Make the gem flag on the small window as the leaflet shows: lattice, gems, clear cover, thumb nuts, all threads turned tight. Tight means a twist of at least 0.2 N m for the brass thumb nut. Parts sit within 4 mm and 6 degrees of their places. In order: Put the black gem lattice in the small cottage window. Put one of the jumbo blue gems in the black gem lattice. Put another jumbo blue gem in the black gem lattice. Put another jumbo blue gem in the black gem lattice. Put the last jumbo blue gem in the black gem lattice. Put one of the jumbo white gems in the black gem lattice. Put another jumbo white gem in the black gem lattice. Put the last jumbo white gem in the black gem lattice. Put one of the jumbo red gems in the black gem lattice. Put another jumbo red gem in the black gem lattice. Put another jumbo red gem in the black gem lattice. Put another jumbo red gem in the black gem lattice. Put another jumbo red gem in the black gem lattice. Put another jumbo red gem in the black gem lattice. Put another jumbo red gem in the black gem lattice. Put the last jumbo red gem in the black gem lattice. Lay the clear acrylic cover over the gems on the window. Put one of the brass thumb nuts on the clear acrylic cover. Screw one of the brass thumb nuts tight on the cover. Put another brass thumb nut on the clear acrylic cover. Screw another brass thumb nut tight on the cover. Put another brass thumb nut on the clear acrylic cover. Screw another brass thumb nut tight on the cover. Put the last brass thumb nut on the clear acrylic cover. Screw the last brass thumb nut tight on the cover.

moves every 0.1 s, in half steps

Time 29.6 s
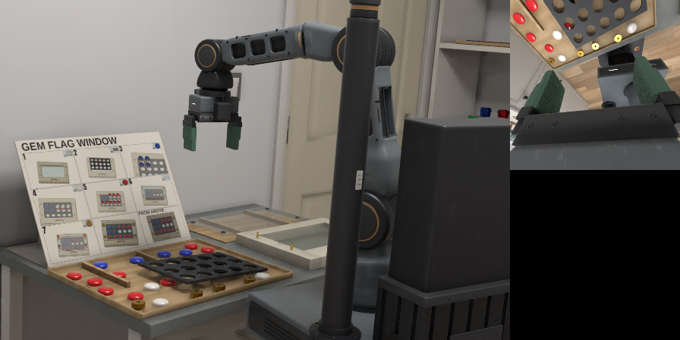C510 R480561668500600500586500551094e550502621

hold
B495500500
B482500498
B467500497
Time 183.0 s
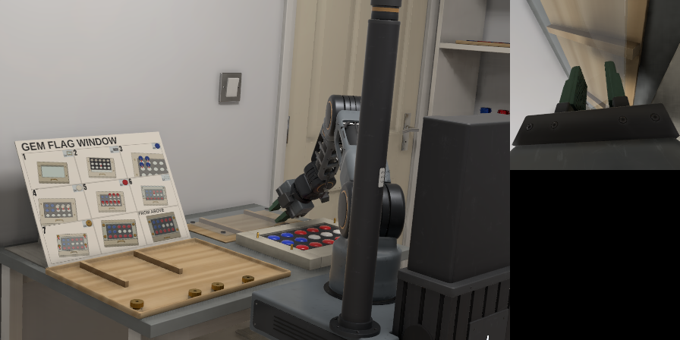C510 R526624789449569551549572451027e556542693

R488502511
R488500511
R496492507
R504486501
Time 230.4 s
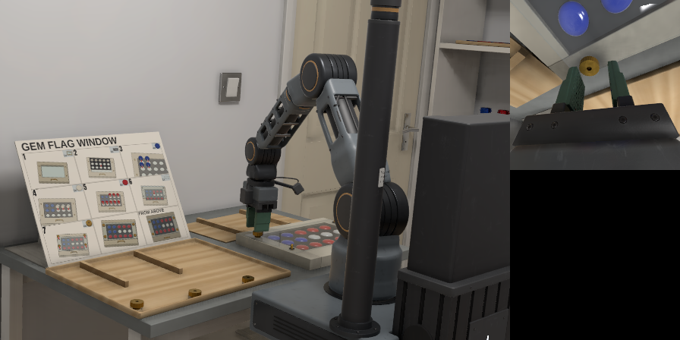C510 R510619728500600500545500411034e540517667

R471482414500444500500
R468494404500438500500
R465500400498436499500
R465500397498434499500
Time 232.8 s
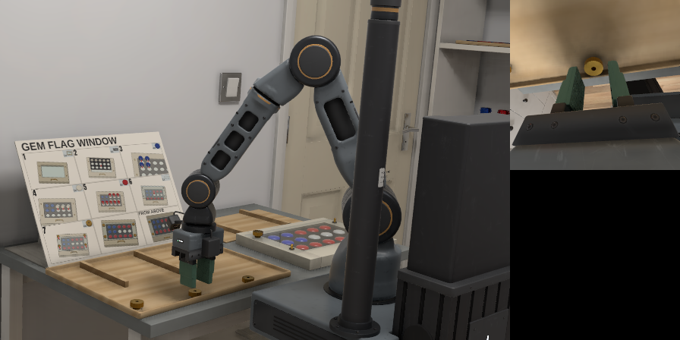C510 R477625634500600500570500572034e529509628

R499502502
R496512502
R494524501
R494528501
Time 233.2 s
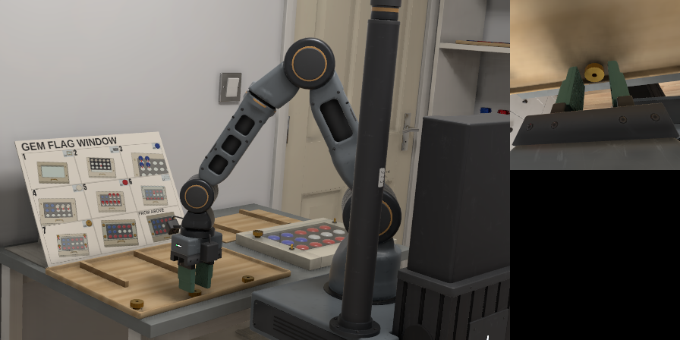C510 R476629635500600500570500572034e526510629

R497524501
R500514500
hold
hold
R500500500500502500487
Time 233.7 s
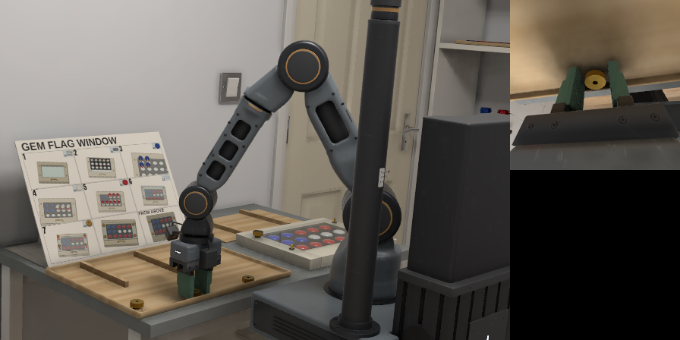C510 R476631635500600500570500572034e523511629

hold
hold
hold
hold
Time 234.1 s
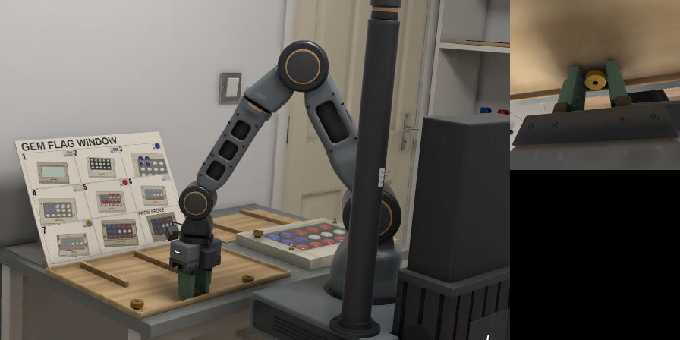C510 R476631635500600500570500571026e523511629

hold
hold
hold
R500484500
R502464501
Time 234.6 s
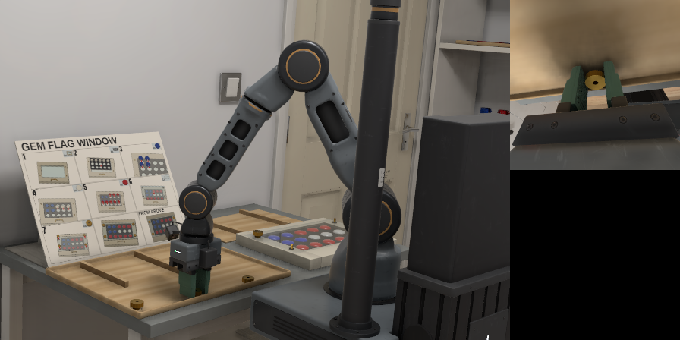C510 R476630635500600500570500571025e524511629

R504442505500498500500
R511430512500496500500
R531436537500488500500
R553458564500480500500
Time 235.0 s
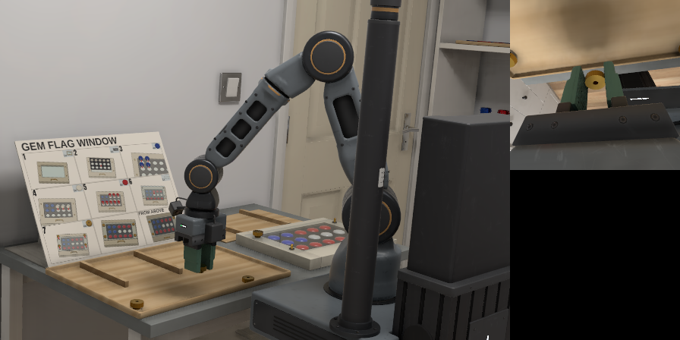C510 R479617638500600500567500574025e537506629

R569480584500474500500
R580494594501470498500
R583500599501468498500
R585502600501468498500
